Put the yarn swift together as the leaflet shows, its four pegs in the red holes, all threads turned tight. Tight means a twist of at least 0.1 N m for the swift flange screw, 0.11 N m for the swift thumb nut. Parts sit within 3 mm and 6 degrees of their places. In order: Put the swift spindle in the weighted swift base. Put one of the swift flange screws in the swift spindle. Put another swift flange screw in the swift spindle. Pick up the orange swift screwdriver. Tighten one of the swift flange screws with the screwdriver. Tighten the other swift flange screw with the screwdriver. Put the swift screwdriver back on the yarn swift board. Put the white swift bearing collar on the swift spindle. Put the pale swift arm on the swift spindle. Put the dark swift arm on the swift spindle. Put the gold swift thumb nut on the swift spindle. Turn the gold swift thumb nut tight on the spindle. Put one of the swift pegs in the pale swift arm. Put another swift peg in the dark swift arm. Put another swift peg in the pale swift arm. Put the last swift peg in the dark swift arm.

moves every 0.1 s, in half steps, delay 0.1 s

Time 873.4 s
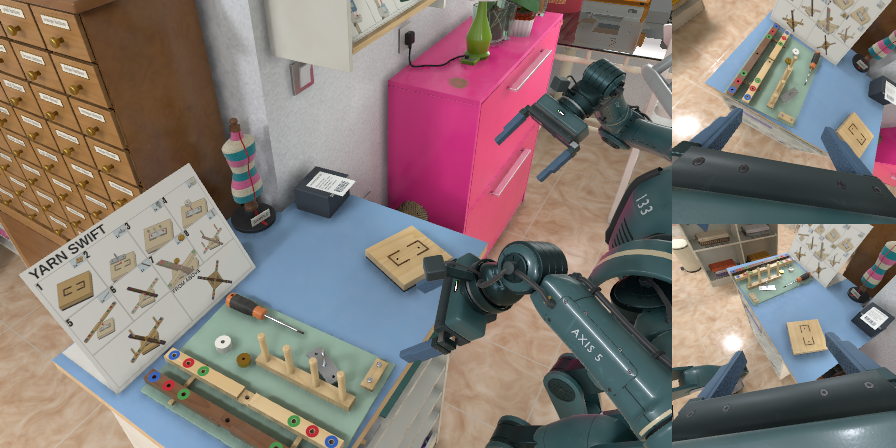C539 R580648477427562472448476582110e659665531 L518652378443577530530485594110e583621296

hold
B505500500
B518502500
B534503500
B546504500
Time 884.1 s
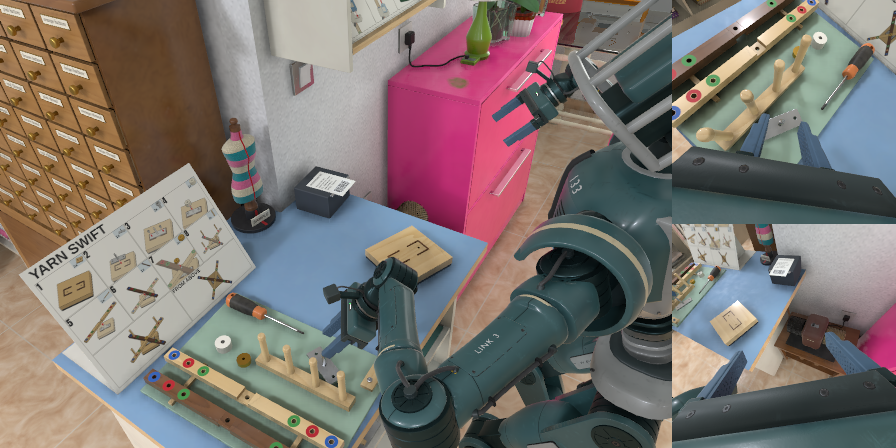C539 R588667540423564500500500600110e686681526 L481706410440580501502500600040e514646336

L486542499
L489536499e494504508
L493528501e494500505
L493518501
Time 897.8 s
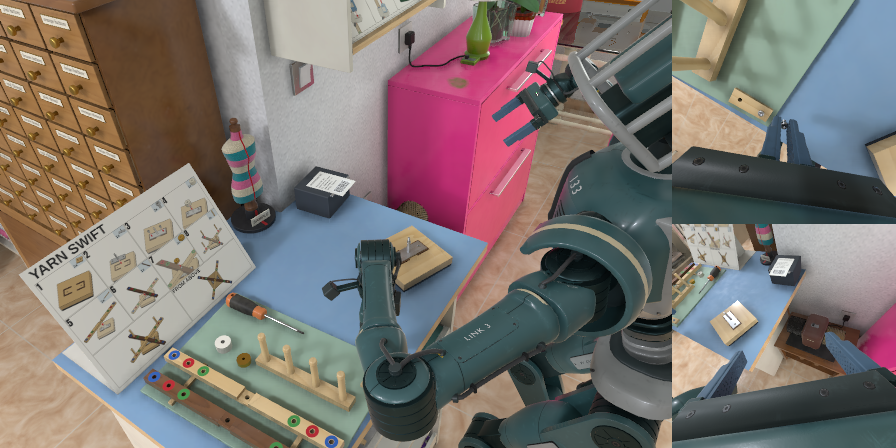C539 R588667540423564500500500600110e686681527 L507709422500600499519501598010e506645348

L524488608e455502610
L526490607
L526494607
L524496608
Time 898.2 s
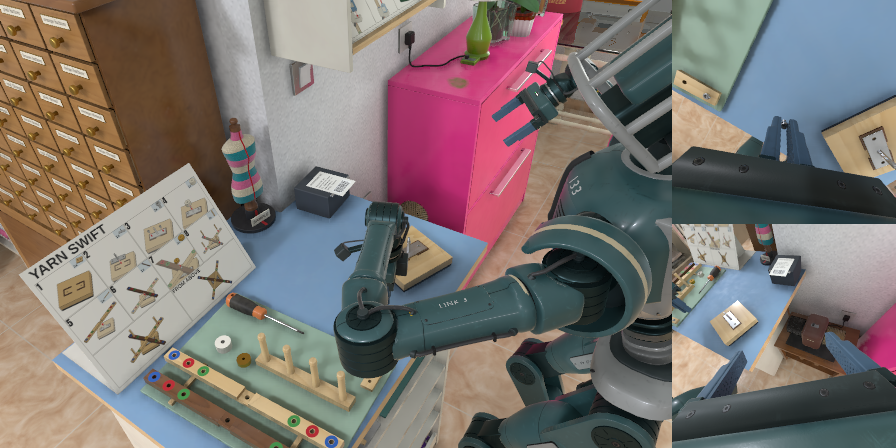C539 R588667540423564500500500600110e686681527 L512707442500600499519501598010e500646366

L524500608
L526502607
L524504605
L521508595
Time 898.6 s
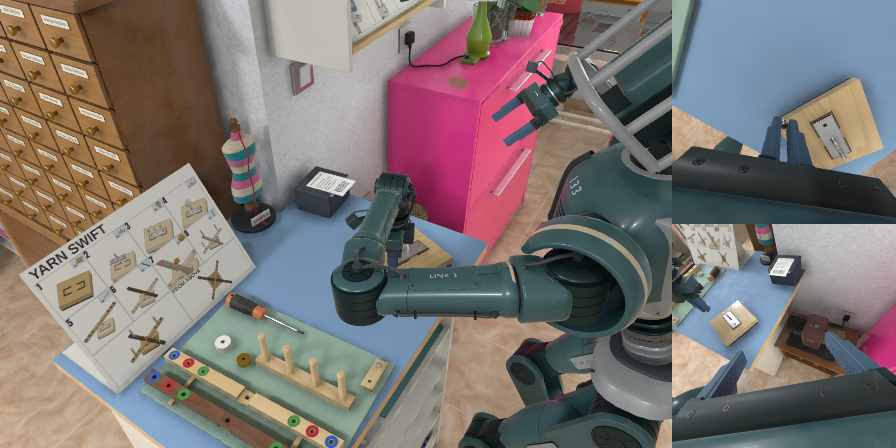C539 R588667540423564500500500600110e686681527 L519708468500600498519501598010e499648396

L518514579
L512520551
L505522522
L500514506
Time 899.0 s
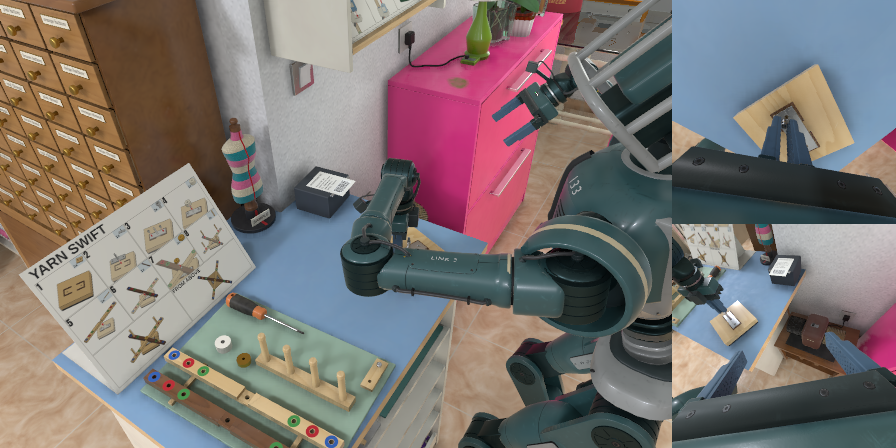C539 R588667540423564500500500600110e686681527 L522711479500600499519501598010e502651408

hold
hold
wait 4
L503500500
L503502500
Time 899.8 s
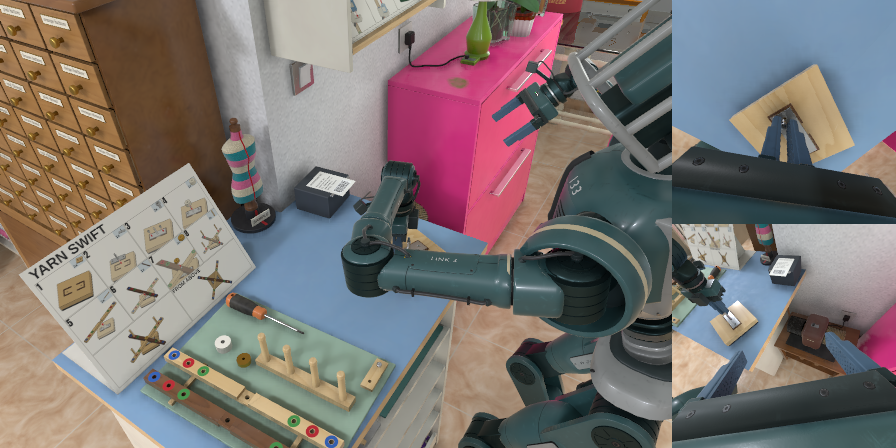C539 R588667540423564500500500600110e686681527 L521712479500600499519501598010e502651408

L504506502
L501508502
L500508500
L500508500
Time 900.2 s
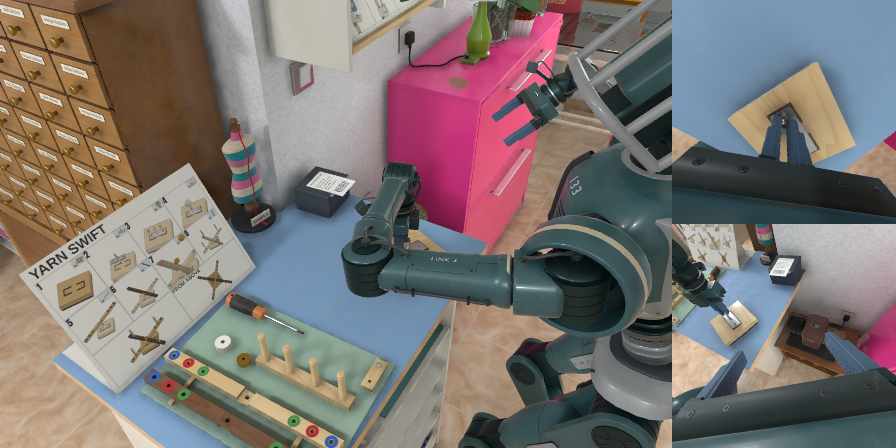C539 R588667540423564500500500600110e686681527 L522713480500600499519501598010e502651408

L500506500
L500506500
L500508500
L500508500
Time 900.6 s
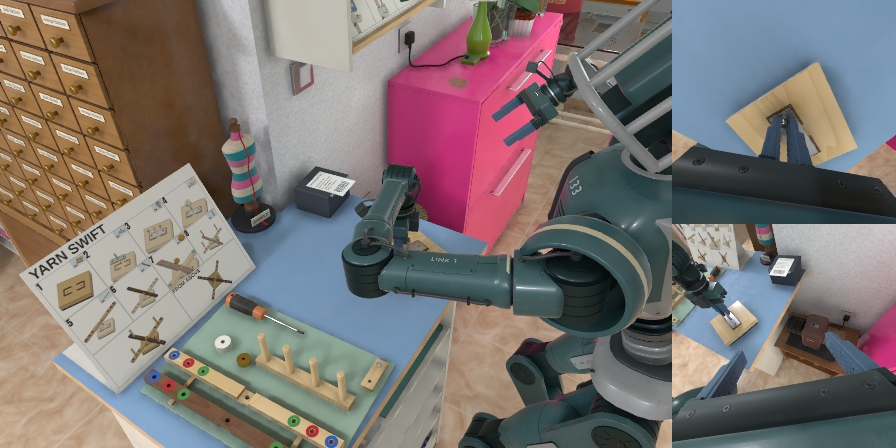C539 R588667540423564500500500600110e686681527 L522714480500600499519501598010e502652408

L500506500
L500504500
L500500500
hold
hold
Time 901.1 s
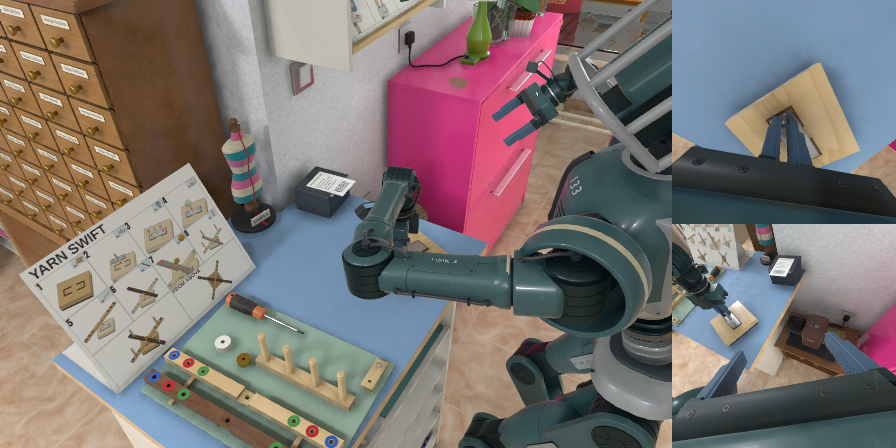C539 R588667540423564500500500600110e686681527 L522715480500600499519501598010e502653408

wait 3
L502500499500500500510
hold
L500500500
hold
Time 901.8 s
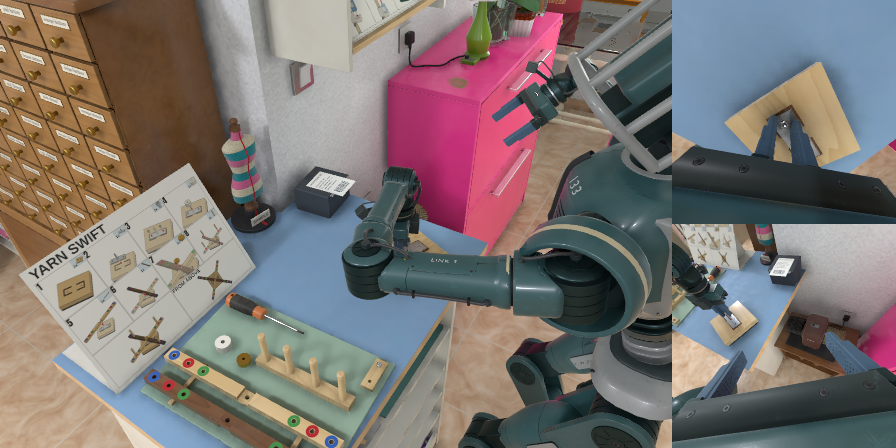C539 R588667540423564500500500600110e686681527 L522715479500600499519501598020e502653408

hold
hold
L500486500
L500474497502500499510
L497474484
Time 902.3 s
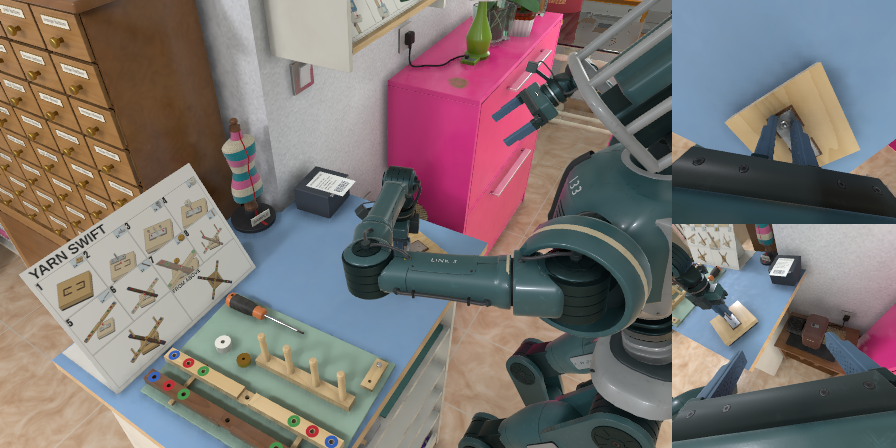C539 R588667540423564500500500600110e686681527 L522713479500600499519501598020e502651407

L493482464500500500500
L487486435
L483486409
L478488395
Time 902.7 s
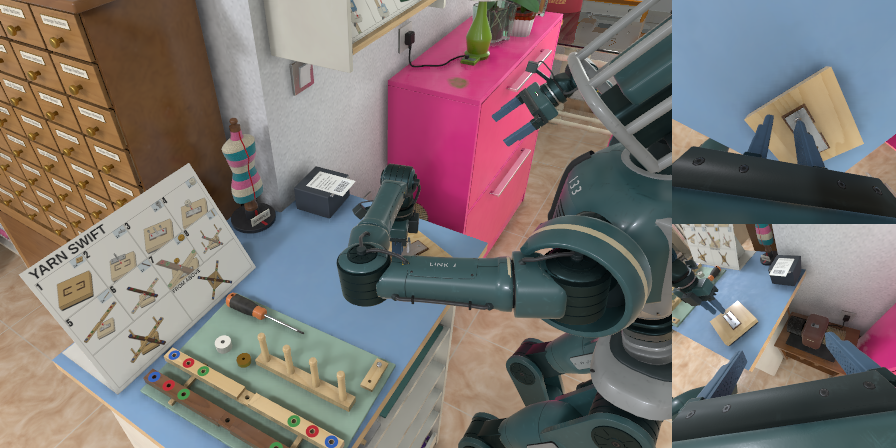C539 R588667540423564500500500600110e686681527 L520710472500600500519500598030e500650400

L477492393
L479498392
L480500393
L479502392
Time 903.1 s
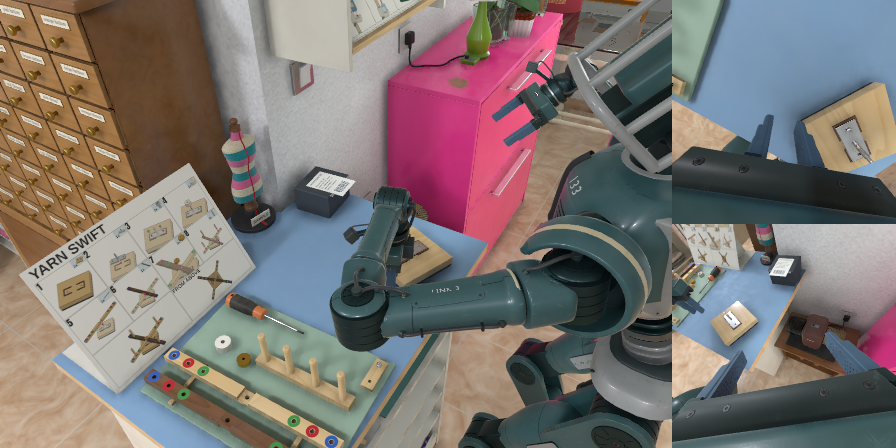C539 R588667540423564500500500600110e686681527 L515708446500600500519500598030e499648370

L479504392
L479506392
L478508395500500500500
L482510405
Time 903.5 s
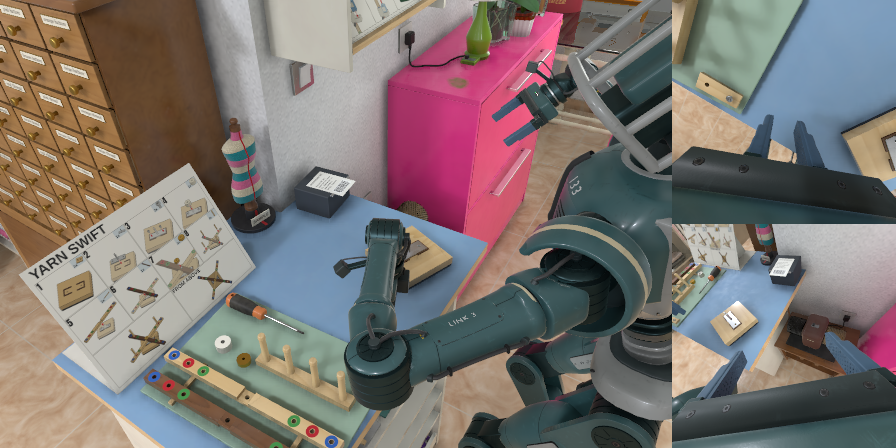C539 R588667540423564500500500600110e686681527 L510709424501600500519500598030e508646346

L485512418
L489512441
L493510464
L497506484
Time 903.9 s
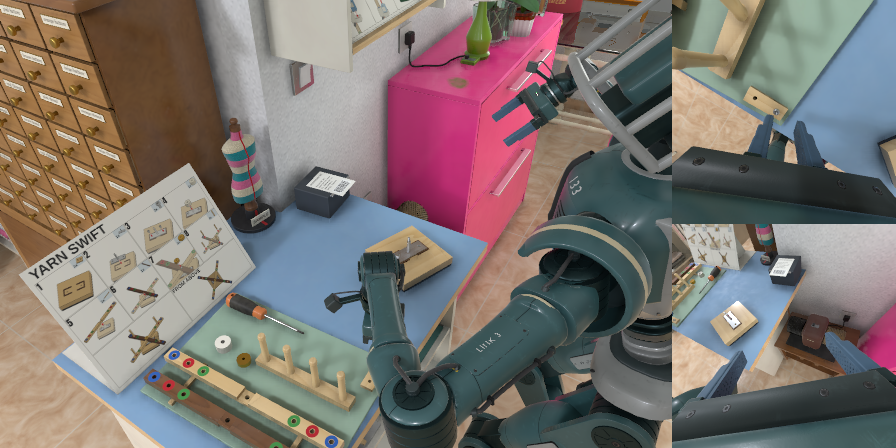C539 R588667540423564500500500600110e686681527 L507711409501600501519499598030e515644335

hold
hold
hold
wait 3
L500510500
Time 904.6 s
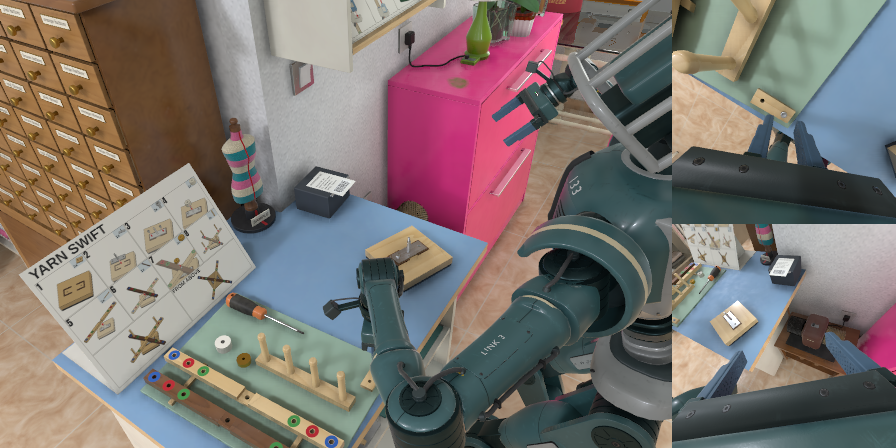C539 R588667540423564500500500600110e686681527 L507712407501600500519500598030e516644334

L500522500
L500532500498500501500
L500534500
L500528500
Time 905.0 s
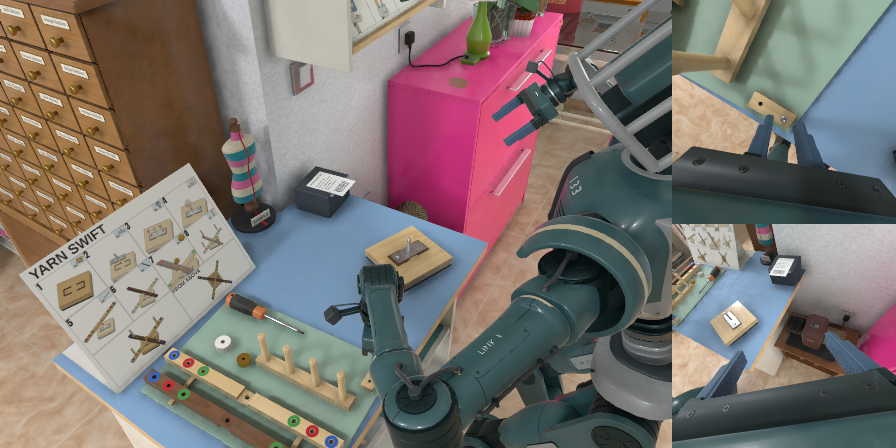C539 R588667540423564500500500600110e686681527 L507718407500600500519500598030e515646335

L499520498
hold
hold
L501500502
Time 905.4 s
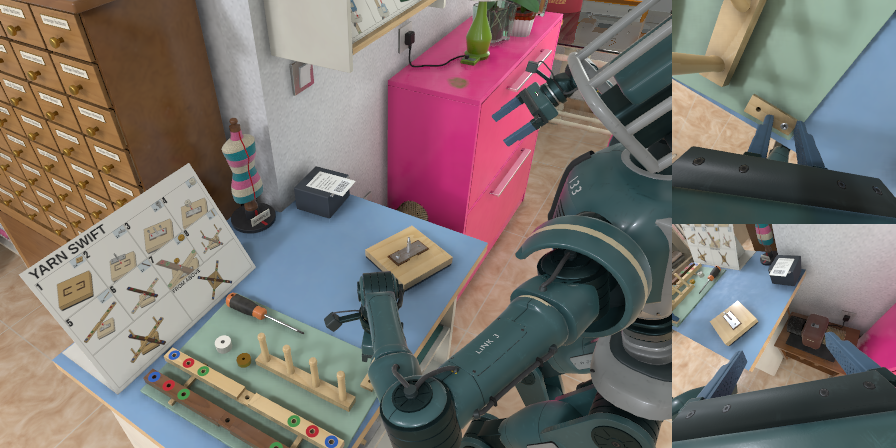C539 R588667540423564500500500600110e686681527 L507720407500600500519500598030e515646335

L501500502500500500494
hold
L500500500500500500494
hold
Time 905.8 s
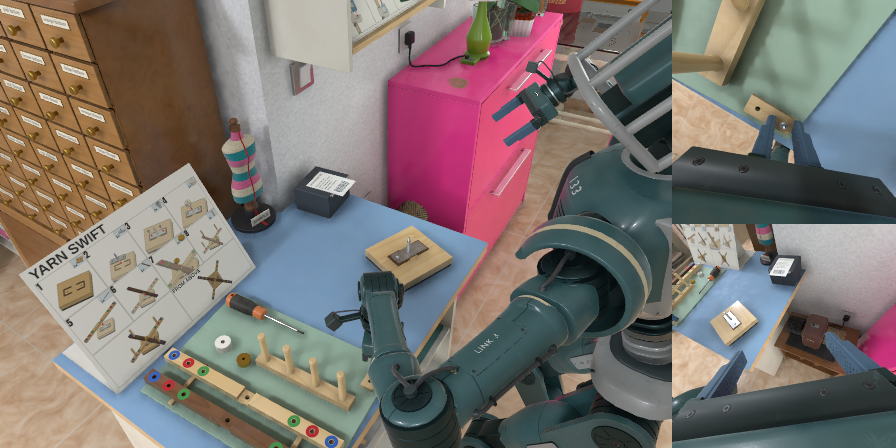C539 R588667540423564500500500600110e686681527 L507720407500600500519500598018e515646335

L500500500500500500494
hold
L500500500500500500496
hold
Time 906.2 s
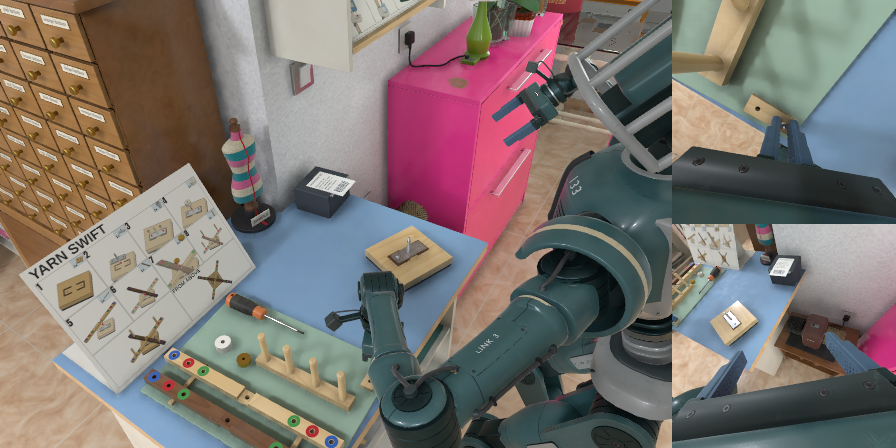C539 R588667540423564500500500600110e686681527 L507720407500600500519500598010e515646335

hold
hold
L500500500500500500497
hold
L500500500500500500497
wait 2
L500484500
L501470502
L506474513
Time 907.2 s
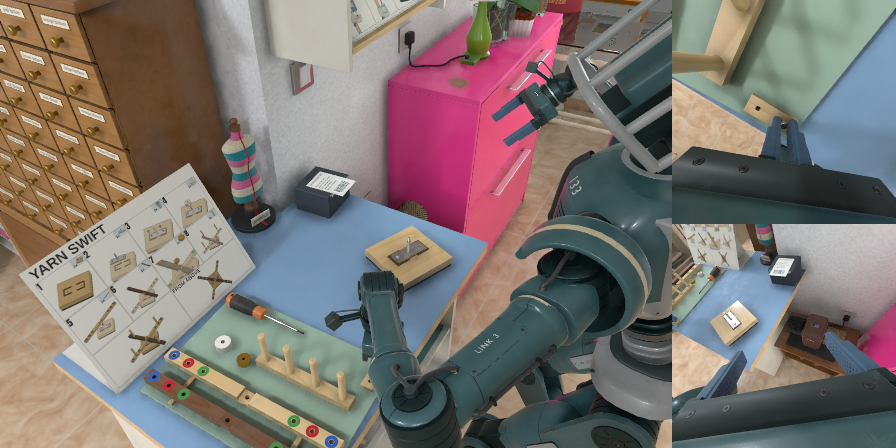C539 R588667540423564500500500600110e686681527 L507718407500600500519500598010e515645335

L513486531e480500525
L524490559e462504554
L531486579500498500500
L537484592
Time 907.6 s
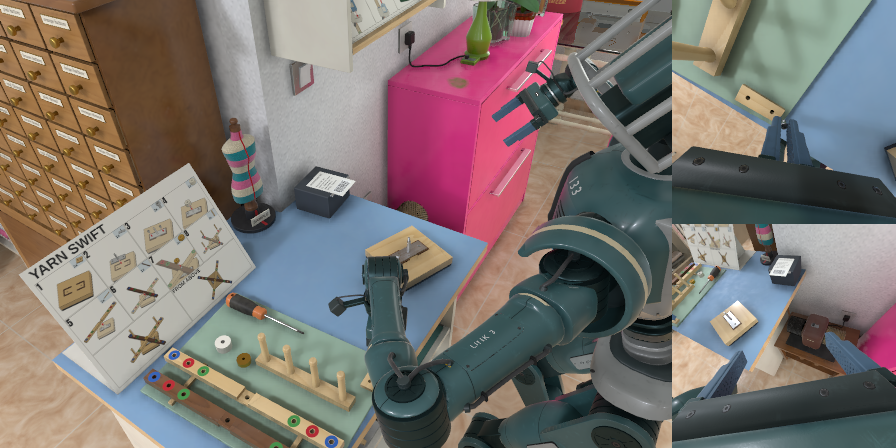C539 R588667540423564500500500600110e686681527 L511715416500600499519501598010e508646345

L537484595
L537484595
L538484594
L538486594e475500606
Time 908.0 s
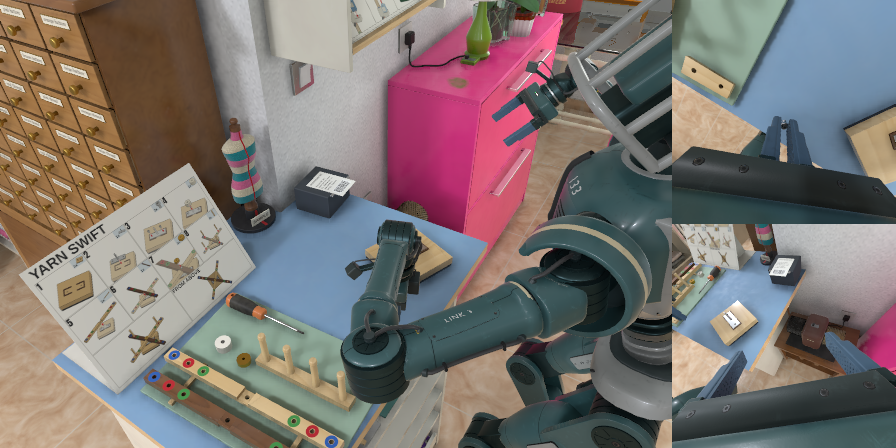C539 R588667540423564500500500600110e686681527 L517711433500600499518501598010e501649361

L538488594
L538490594
L540492592
L538496597
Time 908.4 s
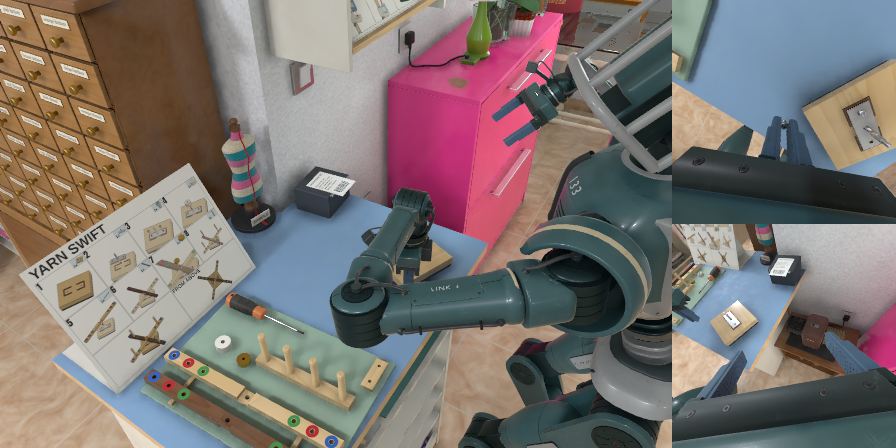C539 R588667540423564500500500600110e686681527 L526709453500600499518501598010e498649384

L535498596
L528502597
L521504595
L510506586502502499500
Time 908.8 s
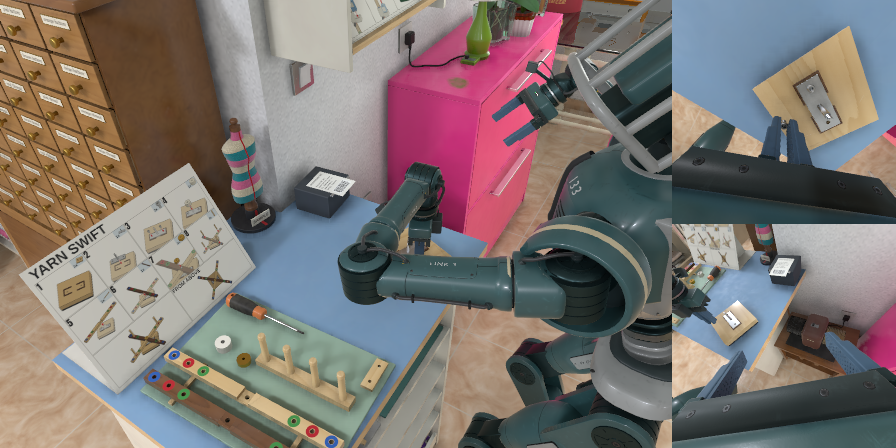C539 R588667540423564500500500600110e686681527 L534709476500600499518501598010e503651411

L500506571
L498512544
L497516518
L498512504
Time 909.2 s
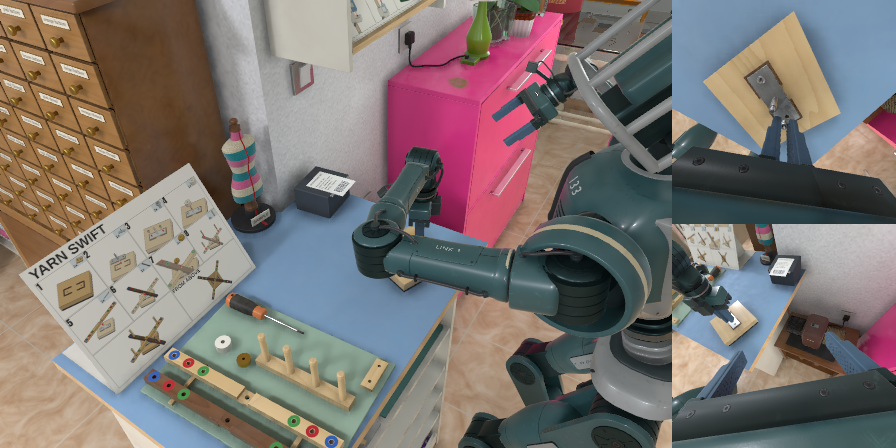C539 R588667540423564500500500600110e686681527 L535710488500600499519501598010e507652419

hold
L500502500
hold
hold
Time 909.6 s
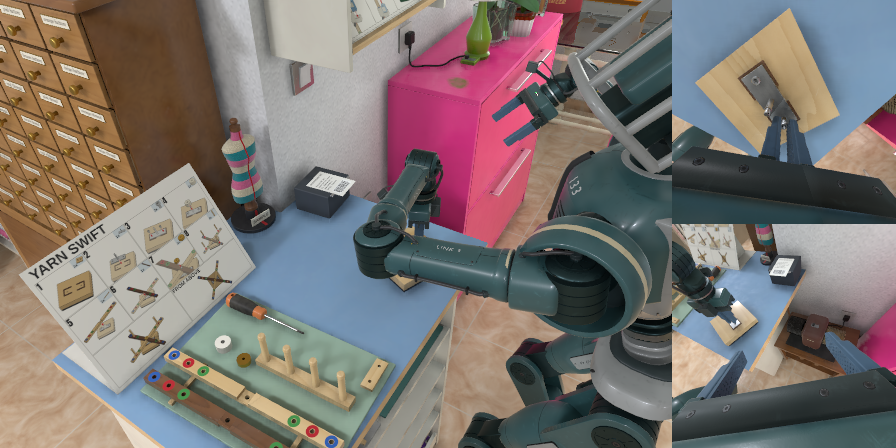C539 R588667540423564500500500600110e686681527 L535711489500600499519500598010e507653420

hold
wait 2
L499502498501500502500
L499504498
L502508499
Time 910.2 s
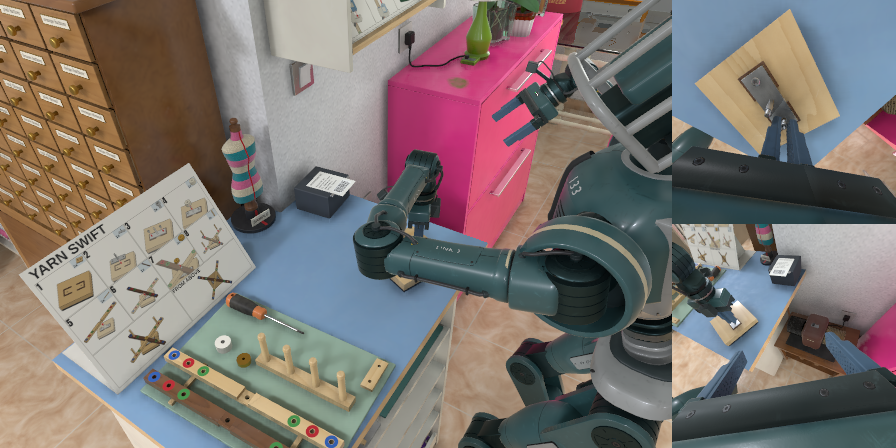C539 R588667540423564500500500600110e686681527 L535712489499600500519500598010e507653419

L503510500
L500508500
L498506501
L500506500
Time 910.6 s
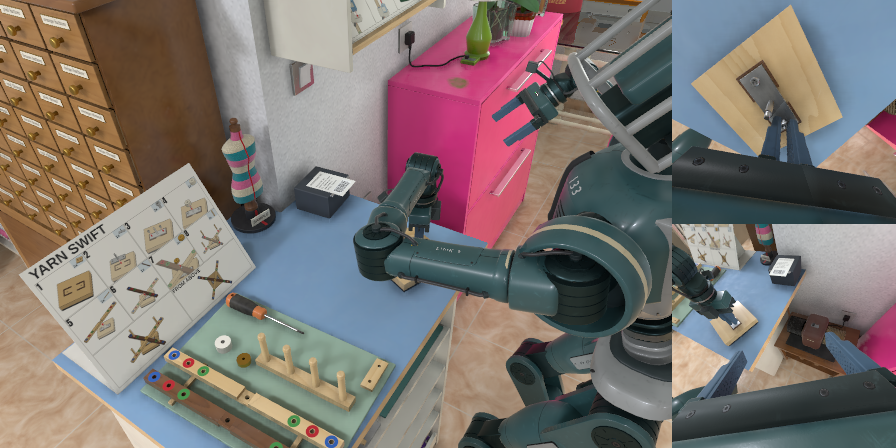C539 R588667540423564500500500600110e686681527 L535714489500600500519500598010e507654419

L500508500
L500508500
L500506500
L500504500
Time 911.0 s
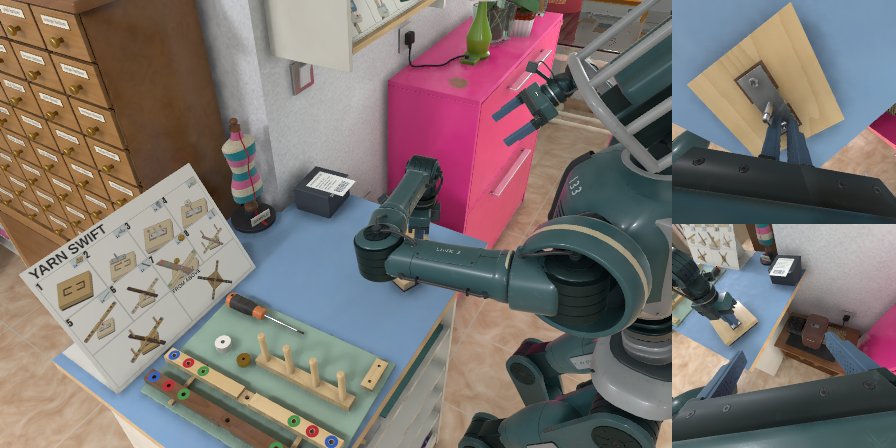C539 R588667540423564500500500600110e686681527 L535715489500600500519500598010e508654419

L500500500
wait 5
L499500498500500500510
hold
hold
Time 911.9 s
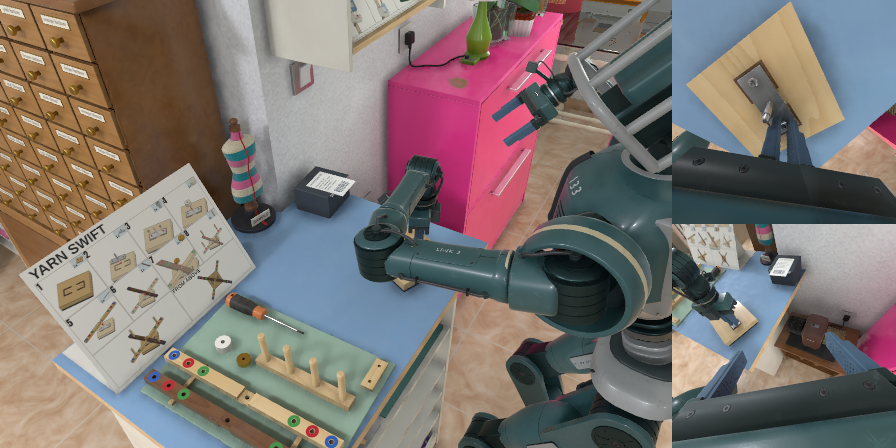C539 R588667540423564500500500600110e686681527 L535715489500600500519500598016e507654419

hold
hold
hold
L500486500
L497474500500500500538
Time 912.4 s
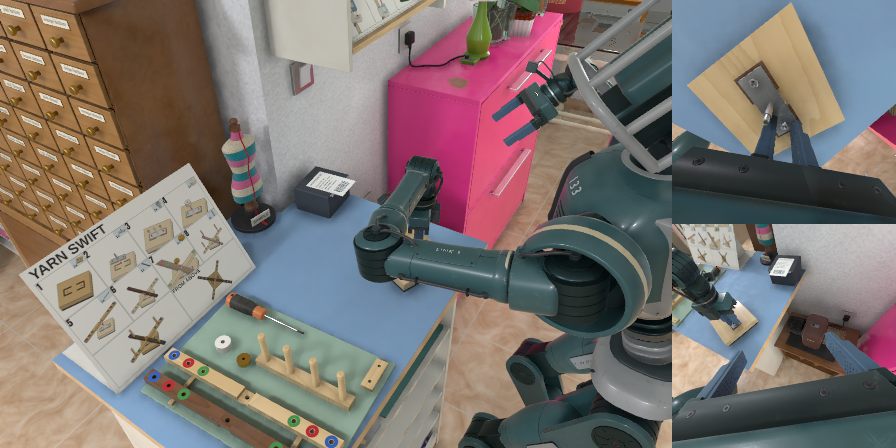C539 R588667540423564500500500600110e686681527 L535714489500600500519500598020e507654419

L481478493501500507500
L460490484503500513500
L431496469505502522500
L405494457509506529500
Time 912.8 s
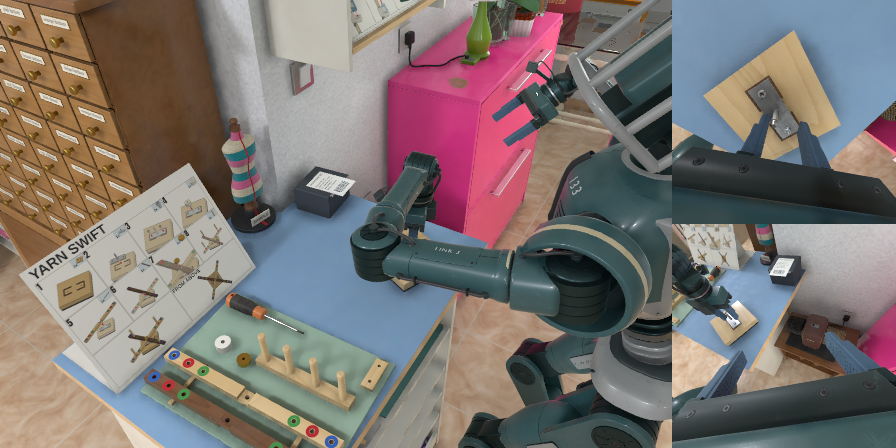C539 R588667540423564500500500600110e686681527 L527711485490600503520499598048e504651414

L395492451510512533500
L393492449510518533500
L393492449509520532500
L395494448509518529500
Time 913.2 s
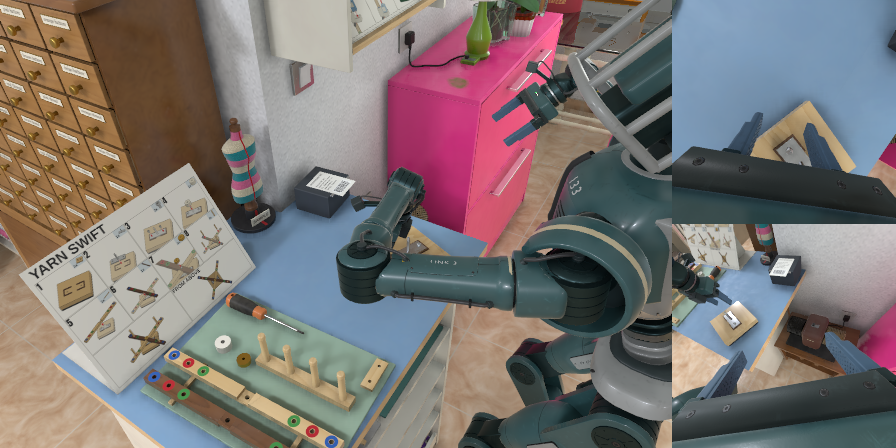C539 R588667540423564500500500600110e686681527 L504709475468594513531497595058e499647397

L398496448511516528500
L399496447509516526500e497490410
L399498447508512525500e502490419
L399498447508510522500
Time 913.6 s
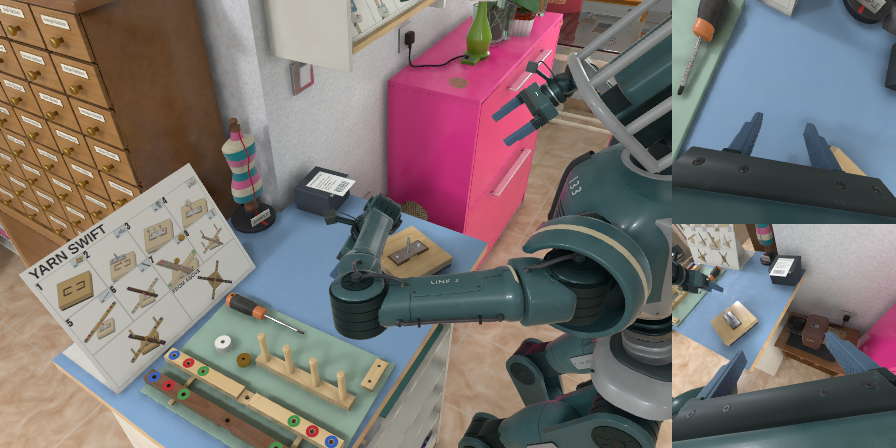C539 R588667540423564500500500600110e686681527 L485709466455586523542497591058e498646383

L399502447507506518500
L398504445506504516500
L399502447506504516500
L403502449505502515500e510498460
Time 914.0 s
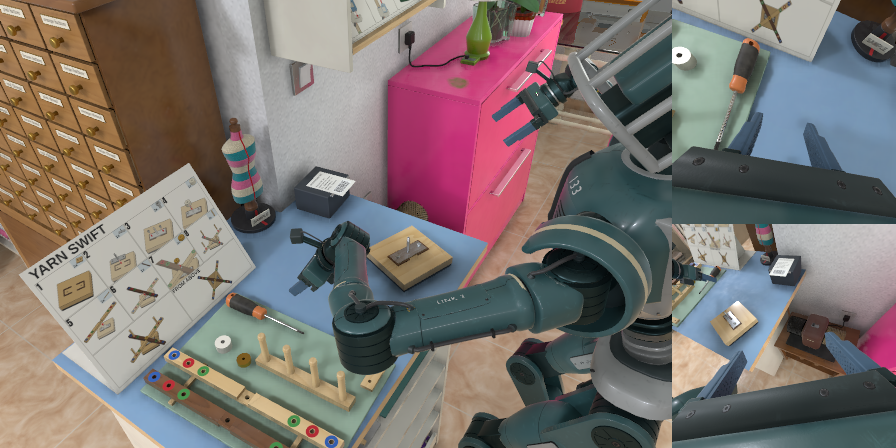C539 R588667540423564500500500600110e686681527 L460709454445577531547498588058e500647365

L410502450503502513500e508496469
L422502459503504510500
L444502469501502507500
L467502480501502504500
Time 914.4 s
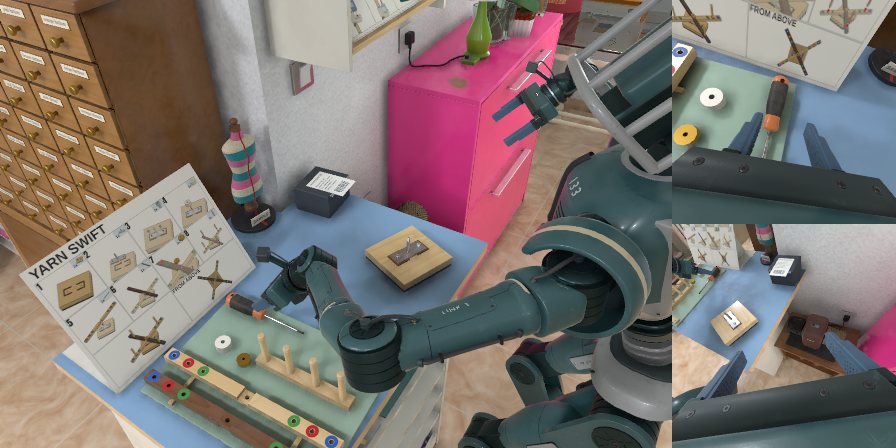C539 R588667540423564500500500600110e686681527 L444710445440572533548500588058e501647360

L485500492
hold
hold
hold
hold
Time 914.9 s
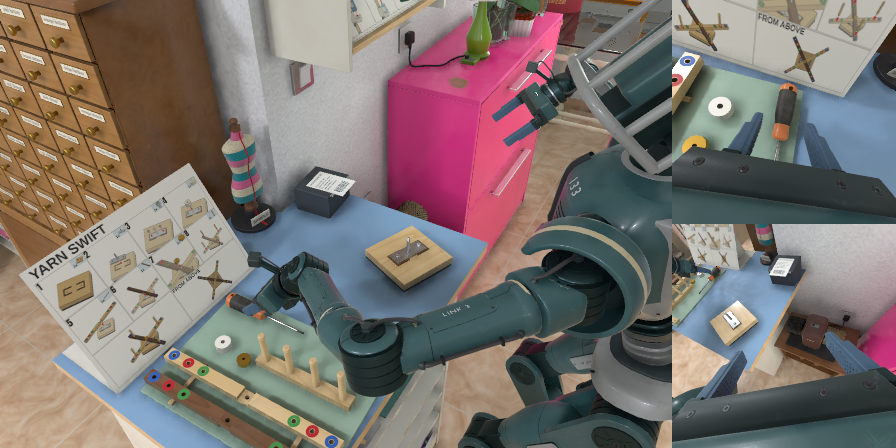C539 R588667540423564500500500600110e686681527 L442710444439572534549500587058e502647359

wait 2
L495514504
L490528506
L487540509
L487542509
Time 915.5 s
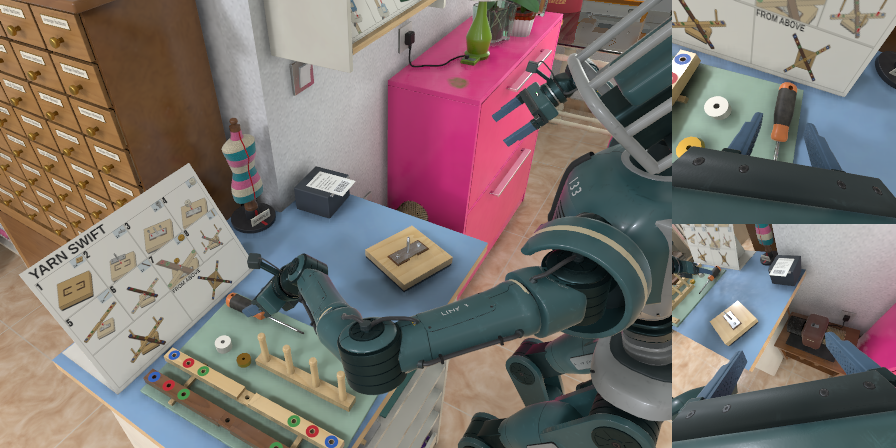C539 R588667540423564500500500600110e686681527 L440714445439572534549500587058e501649362

L488534508
L491524505
L494514502
hold
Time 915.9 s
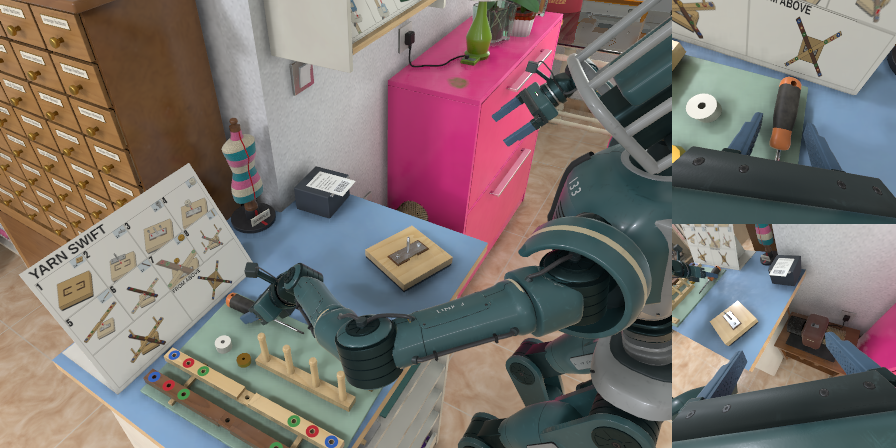C539 R588667540423564500500500600110e686681527 L438720447439572534549500587058e500651365

hold
L503498500501500502460
L500498500501500502460
L500500500500500500460
